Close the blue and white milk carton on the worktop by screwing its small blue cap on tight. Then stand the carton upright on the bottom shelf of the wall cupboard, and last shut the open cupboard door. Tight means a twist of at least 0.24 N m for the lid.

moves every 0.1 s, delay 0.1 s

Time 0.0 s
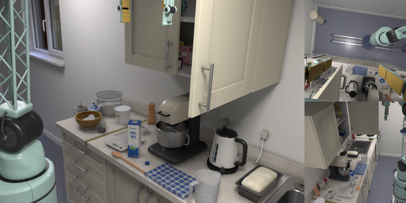C519 R495514478500600500430500571176e383457502

hold
B500505500
B500516500
B500531500
B500544500
B500551500
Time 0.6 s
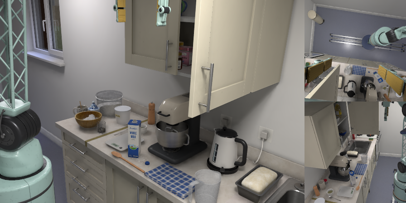C519 R487514486499600501430499571176e375457510

B500551500
B500546499
B500536499
B500522500
hold
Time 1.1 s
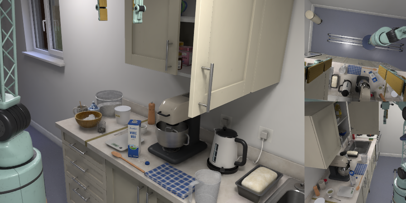C519 R471514502500600500430501571176e359457526

hold
hold
hold
hold
hold
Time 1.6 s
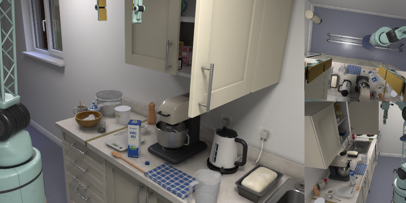C519 R472514501500600500430500571176e360457526

hold
R505519513500494500460
R510538526500487500460
R512547534500484500460
R509545534500485500500
R506545533501485499460
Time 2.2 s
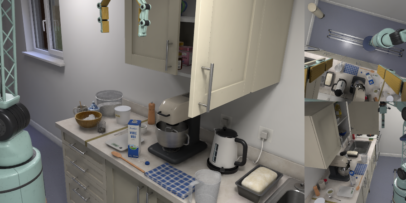C519 R476529512499600499418500557158e360457527

R505546534502484498460
R504546534502484498460
R504545533502485499460
R506546533502485499460
R507547533502484499460
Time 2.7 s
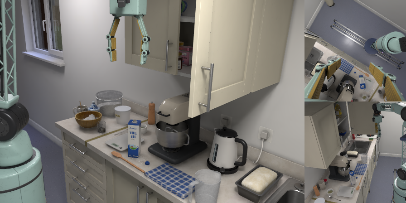C519 R478554530499600498405499532103e363458529

R507546533502484499460
R508545533502485499469
R508546533502485499500
R507546533502484499500
R507546533502484499500
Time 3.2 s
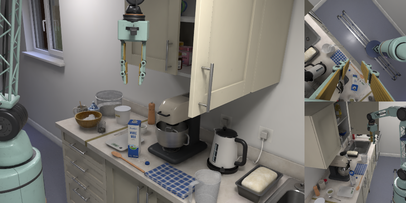C519 R482579547499600498400499503050e374459532

R508546533502485499500
R508546533502485499500
R508546533502484498500
R507546533502484499500
R508546534502484499500
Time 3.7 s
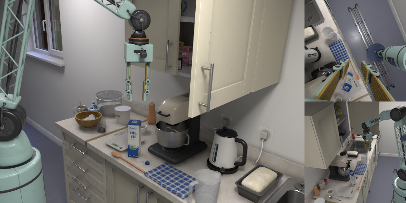C519 R486604565499600498403499474050e389463540

R508547534502485499500
R508546533502485499500
R508546533502484499500
R508547533502484499500
R507547533502485499500
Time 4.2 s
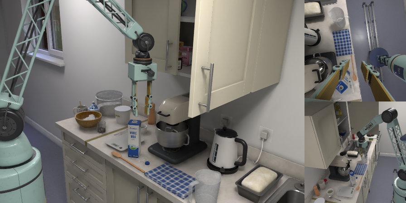C519 R491629582499600498415498448050e408470552

R507546534502485499500
R508546534502484498500
R509547534502484498500
R508547533502484499500
R508546532502484499500
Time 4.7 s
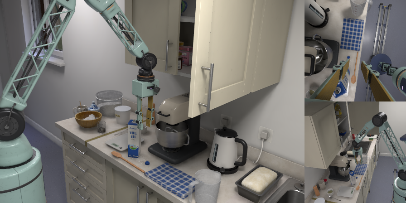C519 R495653600499600498433498426051e426483568

R507547529502484499500
R506547525502485499500
R505543518502485499500
R503539510502486499500
R501533504502489499500
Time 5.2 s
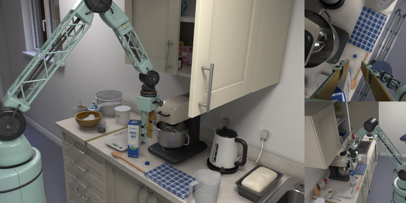C519 R498678613499600498457498410050e441497581

R500528501502493499500
R501516500
R501505499501499499500
R500499500
hold
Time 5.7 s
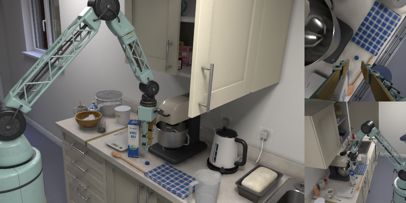C519 R498687613499600500465500406050e445501583

R500503500500500499494
R501520498500501500500
R501539496
R502550495500501500500
R500546495
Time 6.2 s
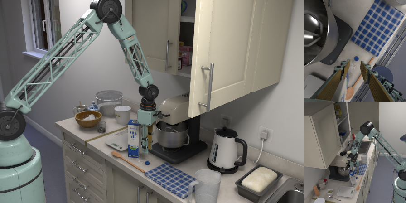C519 R498698612499600500464499407044e453510587

R500535496
R500527498
R500518499
R500512500
R500510500
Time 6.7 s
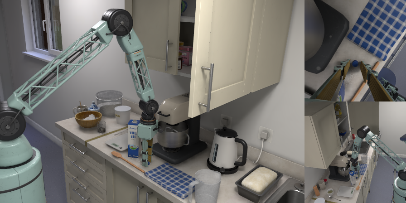C519 R498713611500600500464500407045e460519590

R500510500500500500497
R500510500500500500509
hold
hold
hold
hold
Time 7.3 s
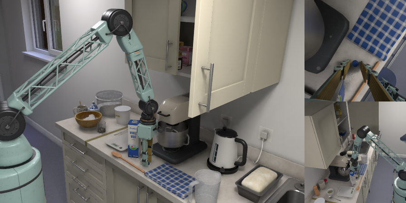C519 R498713611500600500464500407045e460519590

hold
R500510500500500500490
hold
hold
R501504500500500500478
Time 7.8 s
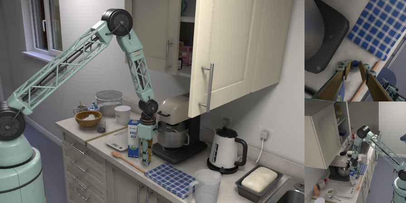C519 R498713611500600500464500407035e460519590

R502498500
R502497500
hold
hold
hold
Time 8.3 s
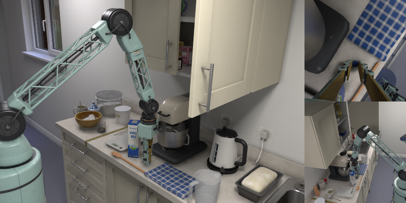C519 R499712611500600500464500407026e460518589

R500477500500499500500
R500456500500498500500
R499443499500497500500
R500447500500497501500
R501448501499497502500
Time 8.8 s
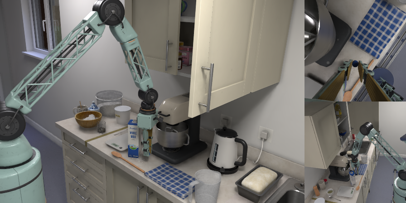C519 R499692611501600501467501405026e448503583

R501446501499497501500
R500447500
R500448500500498501500
R500448501500497501500
R498451503500497501500
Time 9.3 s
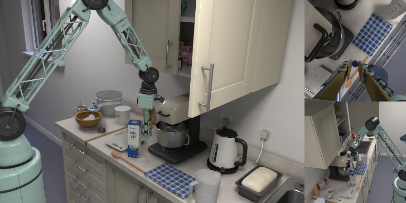C519 R499663611501600501472501404026e432488574

R492460509499497501500
R486469517499497501500
R478482528499497501500
R471492535500497501500
R468499538500497500500
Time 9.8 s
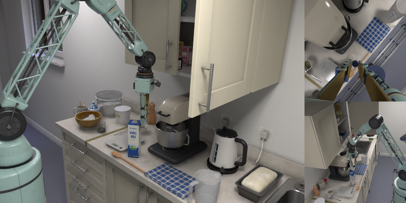C519 R490649622501600499477499403026e419481576

R468501537501497501500
R474502531501497501500
R481504522502497502500
R489508513502498502500
R495509506
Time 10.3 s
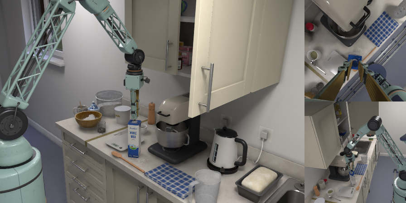C519 R478651636501600499482499402026e414482584

R499507502
R500502500
hold
hold
hold
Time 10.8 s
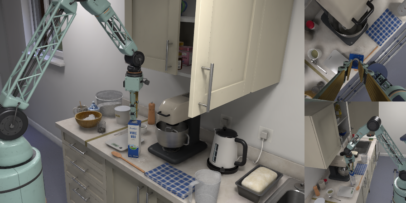C519 R477652637500600500482500402026e415482584

R502502499
R503503498
R503505498
R501505499
R500506500
R500506500
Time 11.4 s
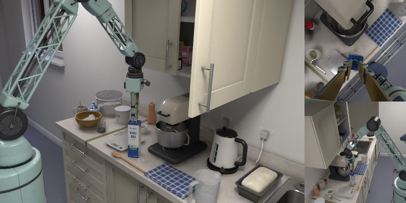C519 R478654636500600500482500402026e417483585

hold
hold
R499502500
R499498500
hold
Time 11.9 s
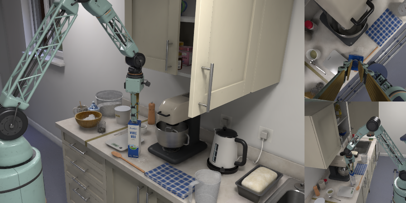C519 R478654636500600500482500402026e416483585

hold
R500500500
hold
hold
R500491500
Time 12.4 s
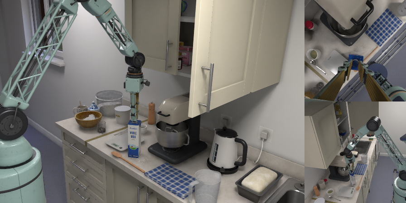C519 R478654636500600500482500402026e416483585

R500485500
R500491499
R501505500
R501512501
R500510500
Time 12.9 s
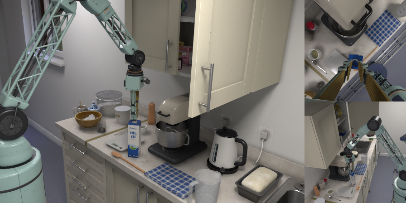C519 R478653636499600500482500402026e416483584

R500507500
R500506500
R500505500
R500506500
R500507500
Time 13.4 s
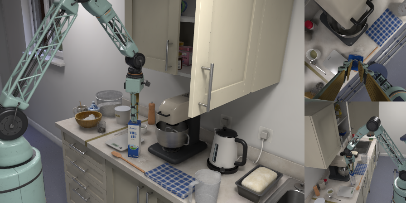C519 R478654636500600500482500402026e417483585

hold
hold
R499506500500513499500
R499506500500527499500
R499506500500533500500
R500507500500533500500
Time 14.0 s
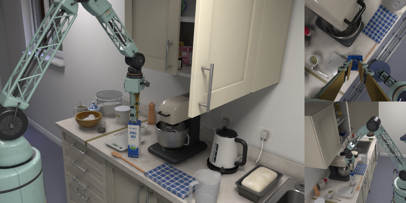C519 R478654636500600500458500409026e416483585

R500507500500533500500
R500507500500533500500
R500505500500533500500
R500504500500533500500
R500504500500533500500
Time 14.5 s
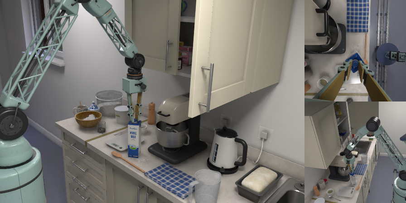C519 R478656636501600500414501450026e417484586

R500504500500533501500
R500505500501533500500
R500505500501533500500
R500505500500532500500
R500505500501532501500
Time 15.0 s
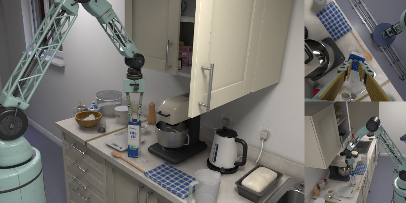C519 R478656636501600500400501509026e417484586

R500506500501533501500
R499506500501533500500
R499506500500533500500
R499506500501533501500
R500506500501533501500
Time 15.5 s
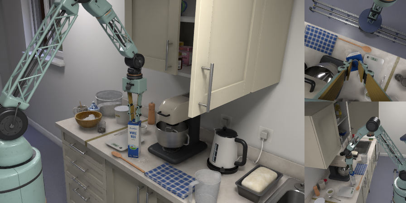C519 R478656636501600499423501564026e417484586

R500507500501532500500
R499507500501533500500
R499507500501533500500
R499507500501533500500
R499508500501533500500
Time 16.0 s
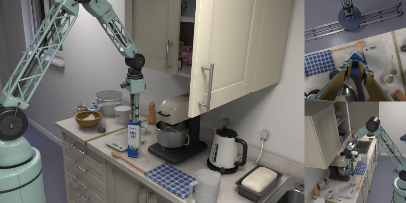C519 R478656636500600499474501597026e417484586

R499508500501533500500
R500508500501533500500
R499508501501532500500
R499508501501532500500
R499509501501533499500
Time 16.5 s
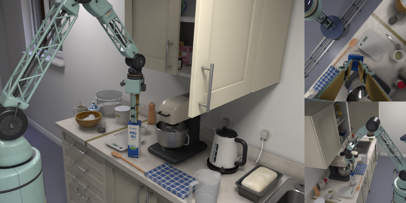C519 R478656636500600499534501594026e418484586

R500509501501533499500
R500509501501533500500
R500509501500533500500
R499510501500533499500
R499510501500533499500
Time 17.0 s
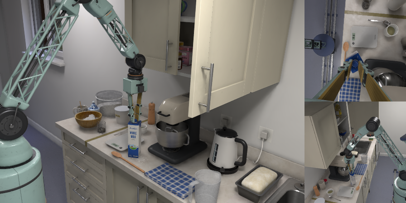C519 R478656636499600500582501557026e418484586

R499510500500533499500
R500510500500532500500
R499510501500532500500
R499511501500533500500
R499511501500533499500
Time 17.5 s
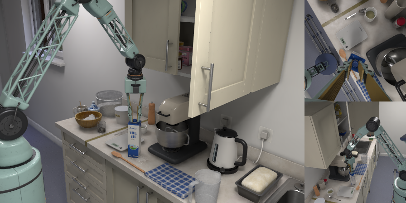C519 R478656636499600500600501500026e418484586

R500511500500530500500
R500510501499520500500
R500510501499510500500
R499510501500507500500
R500510500500508500500
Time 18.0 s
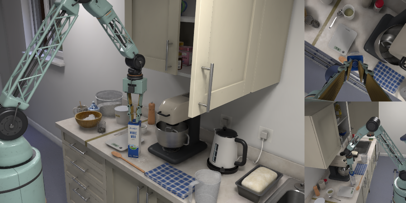C519 R478656636500600500593500463026e417484586

R500510500500507500500
R500510501499505500500
hold
hold
hold
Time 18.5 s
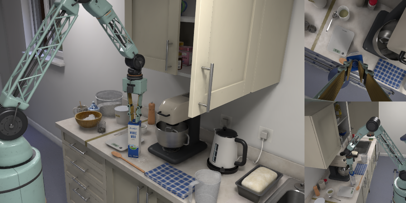C519 R478656636500600500589500454026e417484586

R500505500
R500501500500500500514
R500500500
hold
R500499501
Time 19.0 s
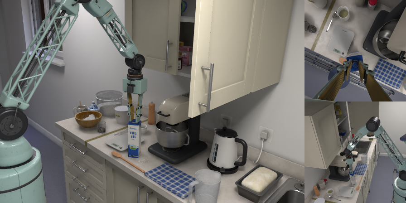C519 R478656636500600500589500454040e417484585

R500499500500497500500
R500499500500486500500
R500500500500474500500
R500500500500469500500
R500500500500468500500
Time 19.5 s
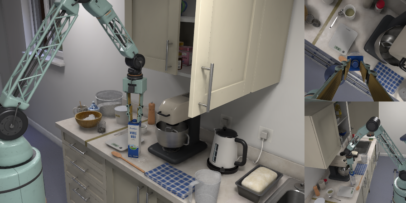C519 R478656636500600500598500479040e417484585

R500500500500467500500
R500500500500467500500
R500501500500468500500
R500501500500468500500
R500500500500468500500
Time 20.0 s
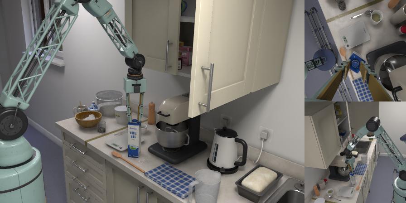C519 R478656636500600500592500538040e417484585

R500500500500468500500
R500500500500467500500
R500500500500467500500
R500500500500468500500
R500500500500470500500
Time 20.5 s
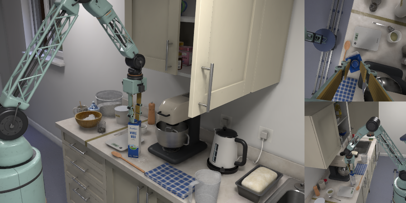C519 R478656636500600500553500585040e417484585

R500501500500481500500
hold
hold
R500500500500501500475
hold
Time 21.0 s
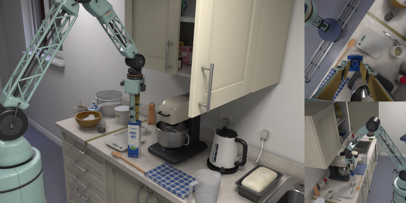C519 R478656636500600500533500595040e417484585

hold
hold
hold
hold
hold
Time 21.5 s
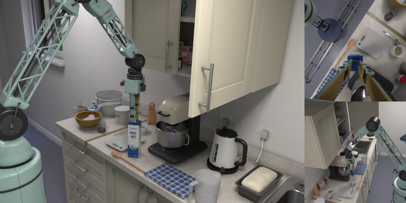C519 R478656636500600500533500594026e417484585

hold
R500504501500508500500
R500508501500516500500
R500510500500520500500
R500511500500520500500
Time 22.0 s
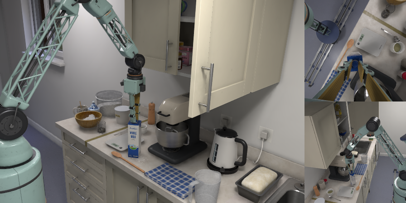C519 R478656636500600500547500588026e417484586

R500513500500520500500
R500514500500521500500
R500514500500526500500
R500514500500530500500
R499514500499529500500
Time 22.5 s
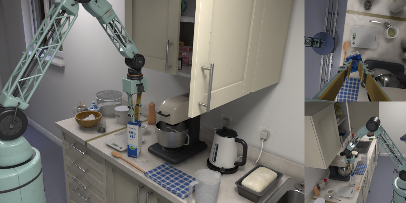C519 R478656636500600501579499562026e417484586

R499514499500525501500
R499514499500519501500
R500514499500513501500
R499514499499509501500
R499514499500506501500
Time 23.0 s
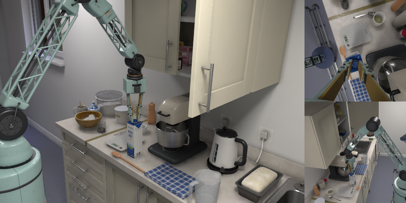C519 R478656636500600500595499532026e417484586

hold
hold
R499513499499515501500
R499513499500529501500
R499513499500534501500
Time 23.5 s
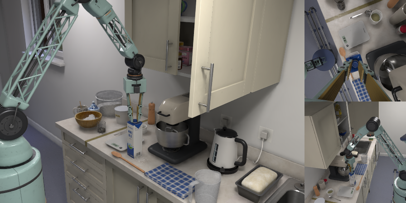C519 R478656636501600500599499515026e417484586

R499513499500533501500
R499513500500525501500
R499513500500516500500
R499513500500511501500
R499513499500510501500
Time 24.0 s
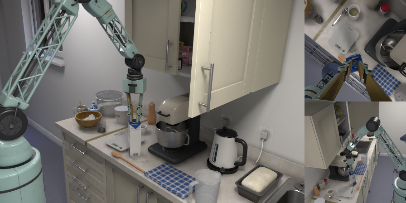C519 R478656636501600500596499472026e417484586

R500513499500509500500
R499513499500506500500
R499513500499503501500
hold
hold
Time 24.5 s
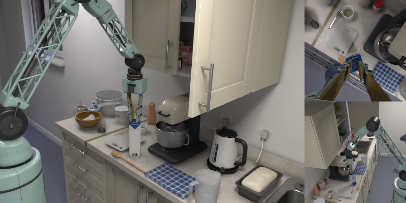C519 R478656636500600500593500463026e417484586

hold
R499507499
R499503499500500500516
R499502499
hold
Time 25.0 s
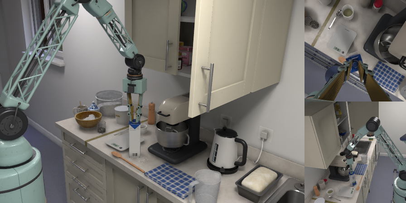C519 R478656636500600501593500464031e417484585

hold
R500497500500500500540
R500490500500500500540
R500483499501499500540
R500486496505497500540
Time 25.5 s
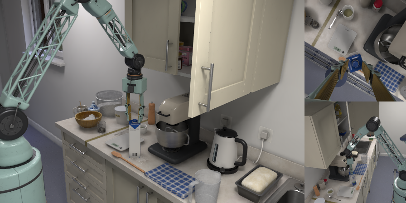C519 R478654636500600500593500463072e415482584

R501495493510495499540
R502503492513494499531
R501504491513494499500
R501503491512494499500
R501503491512495499500
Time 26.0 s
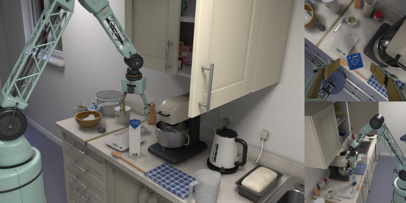C519 R478653632502598519596504473125e415478573

R501504492511495499500
R501504492511495499500
R501504493511495499500
R501503492511495499500
R501503493511495498500
